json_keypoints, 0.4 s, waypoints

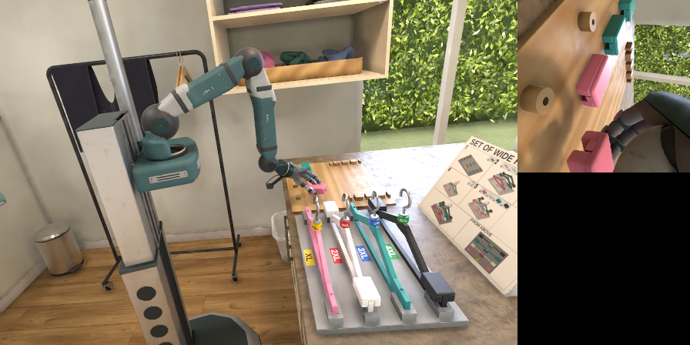R 589 28 63, 59 -48 -65, 63 77 0, 38, tips 15 18 125, 21 71 125, 4 71 125. Base. Camera 169 -946 603, 18 90 -39, 97 -24 -10
{"arm": {"points": [518.7, 85.5, 141.2, 570.9, 5.3, 63.2, 607.6, 50.2, 63.2], "thumb": [15.2, 18.2, 124.6], "index": [21.0, 71.3, 125.1], "middle": [3.7, 70.9, 125.5]}, "base": [0.0, 0.0, 0.000]}

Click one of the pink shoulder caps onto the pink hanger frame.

{"arm": {"points": [515.4, 73.7, 189.5, 570.2, -1.5, 110.7, 598.2, 31.0, 110.9], "thumb": [15.4, 26.3, 122.8], "index": [20.9, 67.6, 124.6], "middle": [3.9, 67.3, 124.5]}, "base": [-0.2, 0.0, 0.000]}
